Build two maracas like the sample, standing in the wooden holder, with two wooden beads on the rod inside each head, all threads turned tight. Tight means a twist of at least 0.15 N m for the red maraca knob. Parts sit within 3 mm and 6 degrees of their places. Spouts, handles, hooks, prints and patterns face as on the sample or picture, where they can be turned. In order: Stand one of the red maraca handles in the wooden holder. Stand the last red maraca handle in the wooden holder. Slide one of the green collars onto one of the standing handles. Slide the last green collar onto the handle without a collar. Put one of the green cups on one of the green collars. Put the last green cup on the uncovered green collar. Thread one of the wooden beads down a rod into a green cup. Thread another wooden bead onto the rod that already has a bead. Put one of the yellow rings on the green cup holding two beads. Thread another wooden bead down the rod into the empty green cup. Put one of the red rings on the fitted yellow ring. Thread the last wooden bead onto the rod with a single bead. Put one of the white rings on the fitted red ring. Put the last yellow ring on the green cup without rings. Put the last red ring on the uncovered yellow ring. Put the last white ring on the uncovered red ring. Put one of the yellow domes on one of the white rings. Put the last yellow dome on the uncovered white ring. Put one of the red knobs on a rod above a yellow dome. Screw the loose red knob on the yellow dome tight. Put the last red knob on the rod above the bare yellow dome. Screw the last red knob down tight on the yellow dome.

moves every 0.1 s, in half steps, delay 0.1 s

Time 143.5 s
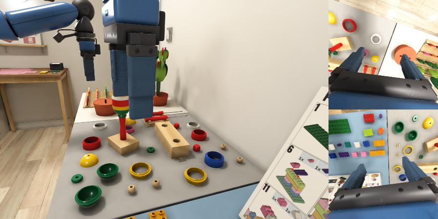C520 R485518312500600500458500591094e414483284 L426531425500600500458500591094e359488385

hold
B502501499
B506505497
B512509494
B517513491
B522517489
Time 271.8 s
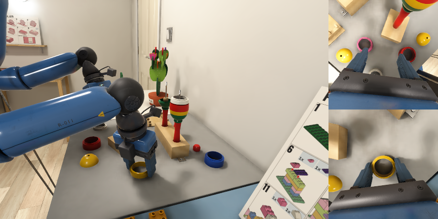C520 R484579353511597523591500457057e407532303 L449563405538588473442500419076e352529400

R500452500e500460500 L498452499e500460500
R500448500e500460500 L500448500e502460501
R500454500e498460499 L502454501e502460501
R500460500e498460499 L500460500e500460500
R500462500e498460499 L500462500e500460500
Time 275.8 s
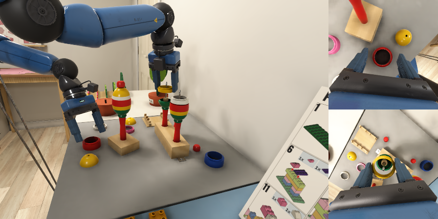C520 R501536409511597523590500457057e440487337 L440572384538588473442500419076e343493411

hold
hold
R499510497
R501522498
R501528498
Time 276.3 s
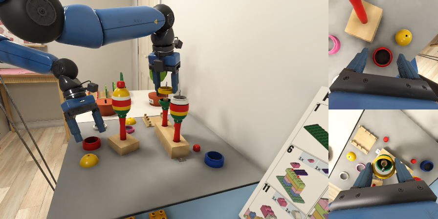C520 R501538409511597523591500457057e440487337 L440572384538588473442500419076e343493411

R500526500
R500520500
R500514500
R500510500
R500506500
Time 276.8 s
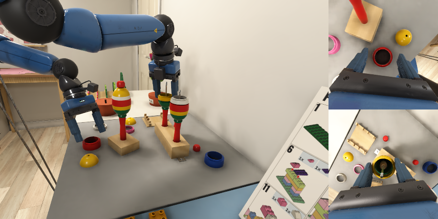C520 R501544409511597523591500457057e440487337 L440572384538588473442500419076e343493411

R500504500
R500506500
hold
hold
hold
R498498499500500500513 L498516499
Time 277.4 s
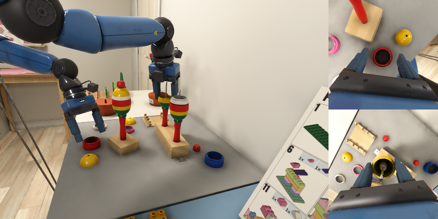C520 R501545409511597523591500457057e440487337 L440572384538588473442500419076e343493411

L498530499
R500500500 L500534500
L502530501500498500500
L500518500
hold
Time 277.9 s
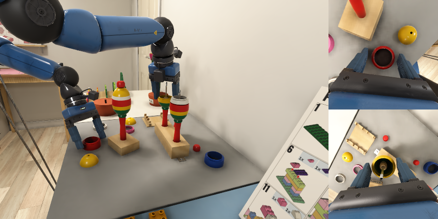C520 R501545409511597523591500457065e440487337 L440578384538588473442500419076e345494411

hold
L500500500500500500475
hold
hold
hold
hold
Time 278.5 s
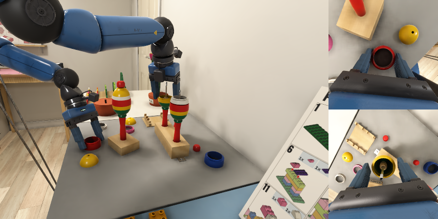C520 R501545409511597523591500457070e440487337 L440580384539588473442500418059e346494411

hold
hold
L500500500500500500490
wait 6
R500480500 L500480500
R498458496 L504460505
R490450483 L515442520
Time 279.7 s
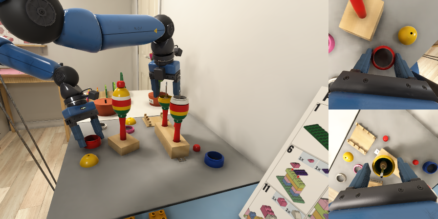C520 R501542409511597524591500457070e440487337 L440577384539588473442500418058e345494411

R481454465500498500497 L528428534
R468456441500496500497 L537422545
R457458422500492500500 L542424551
R452466411500490500500 L543424554
R451474410499488502500 L543424554
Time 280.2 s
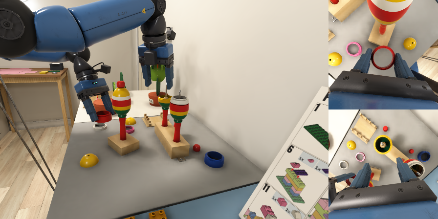C520 R493529394511596524592500461067e433492328 L449557395539588473442500418058e346494404

R449488409499486502500 L548424550
R449504409499486502500 L553426549
R451522410499488502500 L560430544
R451536413497488501500 L565436536
R455550418498488499500 L569444523
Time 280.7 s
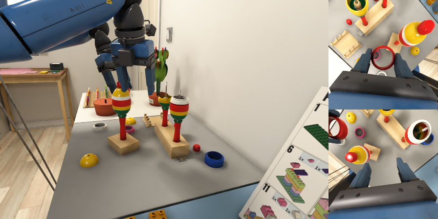C520 R479530369507597525596500473067e417498310 L463537408539588473442500418058e362498403

R459560423500488500500 L572454516
R464570433499488502500 L576464506
R470578445500488500500 L580470497
R477588460500490500500 L588476488
R485588473500492500500 L593480485
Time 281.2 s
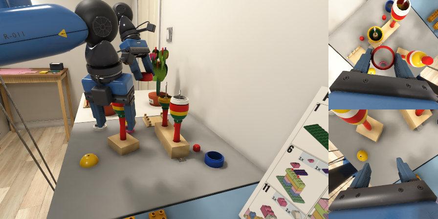C520 R469549351504597526599500484067e398498298 L485526410538588473442500418058e386498409

R491574484 L583490485
R496554492500498500500 L566502490
R497528498 L536520493
L511536498
L500538500
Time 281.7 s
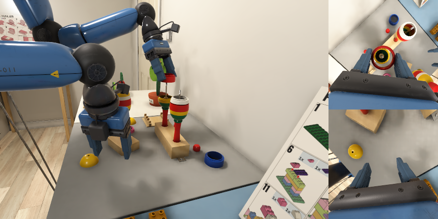C520 R467564348503596526599500487067e394498297 L502527407538588473442500418058e403495411

R500498500 L497530501
L497516501
L500506500
R500500500
hold
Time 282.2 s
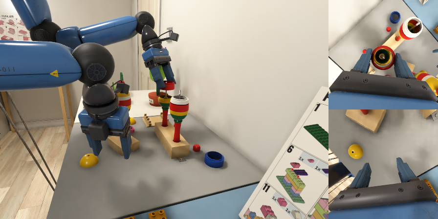C520 R467564348503597526599500487067e394498297 L502533407539588473442500418058e401495411

L498500499
L498510499
L498522499
L498526499
L501524498
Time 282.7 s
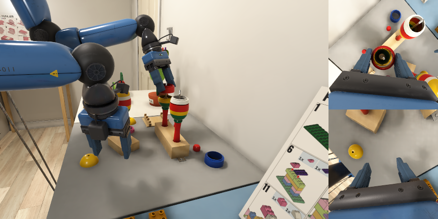C520 R467564348503597526599500487067e394498297 L502535407538588473442500418058e401495411

L500520500
L500514500
L498508499
L498506499
L500506500
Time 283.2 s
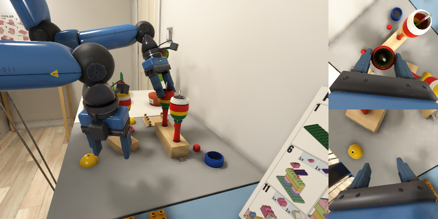C520 R467564348503597526599500487067e394498297 L502540407539588473442500418058e401495410

L500506500
hold
hold
hold
L500500500500500500513
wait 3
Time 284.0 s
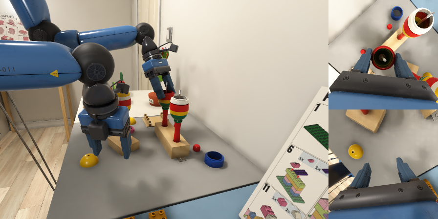C520 R467564348503597526599500487067e394498297 L502541407539588473442500418058e400495410

hold
hold
R491500499498498499500 L499488502
R476502496497498501500 L499468502
R455506495492494502500 L494454501
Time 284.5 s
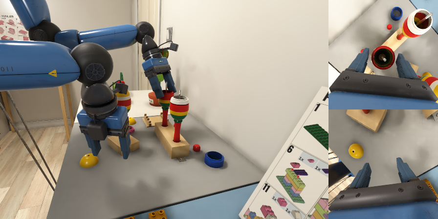C520 R466564348503597525599500488067e394498296 L502540407539588473442500418071e400495410

R433508498484488501500 L487454501
R428508506483486500500 L468472504501500503503
R437508517483486500500 L443500509504500505500
R453508533483486500500 L426526512508500510500
R470508547483486500500 L417542515510500514500
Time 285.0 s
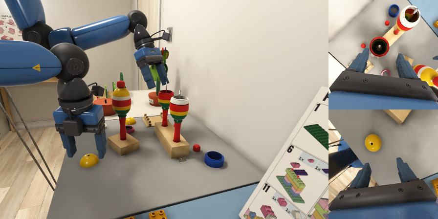C520 R449566350501599511600500499067e391496288 L492534408536590475443500418071e396497410

R479512551484488501500 L413550517510502517500
R485518550489490502500 L413556517512502518500
R490524539493494500500 L414556516514500519500
R495528518 L412556514514500519500
R498524503 L410556513512500518500
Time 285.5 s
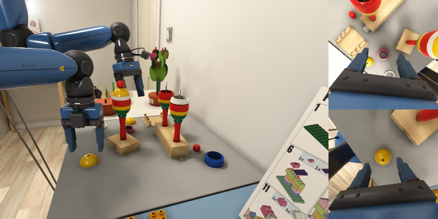C520 R445570362500600500600500508067e403498295 L471546413523596484442500419074e379499407

L413556513512500518500
L413556513512500518500
R500500500 L414556516512500518500
L418556516511500515500
L428556513509500511500
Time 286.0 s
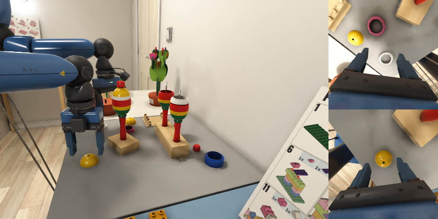C520 R444574362500600500600500508067e403499296 L444564417504600496442500419074e365498404

L445554508505500506500
L471546504
L490532500
L500514500
hold
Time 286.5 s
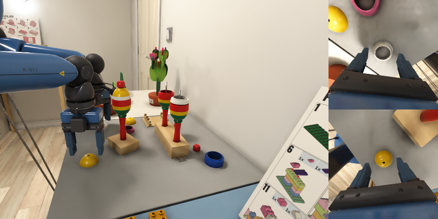C520 R444574362500600500600500508067e403499296 L434576419501600500442500419074e358497403

hold
hold
L500510500
L500522500
L500524500
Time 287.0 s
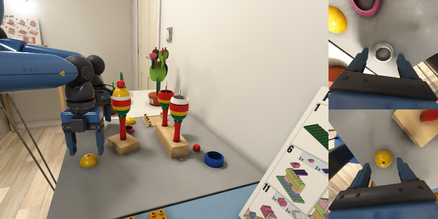C520 R444574362500600500600500508067e403499296 L434578419501600500442500419074e359498403

L500520500
L500512500
hold
hold
L500500500500500500472
hold
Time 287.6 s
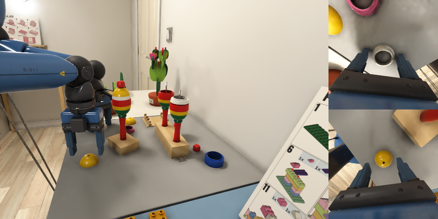C520 R444574362500600500600500508067e403499296 L434581419501600500442500419074e360498403

hold
hold
hold
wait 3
L500496500
L500492500
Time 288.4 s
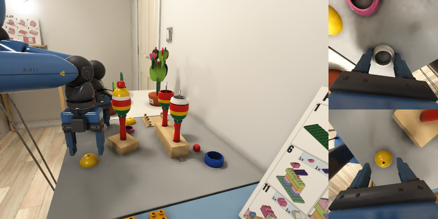C520 R444574362500600500600500508067e403499296 L434581419501600500442500419055e360498403

L500486500
L500480500
L510464500498500499500
L522446496497500498500
L541430494495500494500
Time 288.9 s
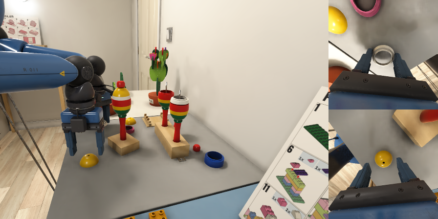C520 R444574362500600500600500508067e403499296 L435576419501600499442500419055e359498403

L555422492492500490500
L561420489492500490500
L563420490492500490500
L563420490494500491500
L563424490496500495500
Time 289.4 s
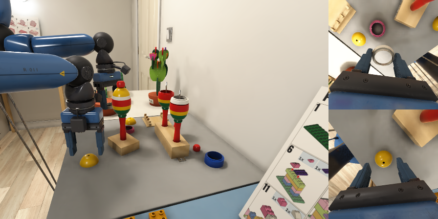C520 R444574362500600500600500508067e403499296 L450555417510599493442500419055e366499404

L570428487
L574430488
L578436489501500503500
L582444487504500505500
L585456486505500506500
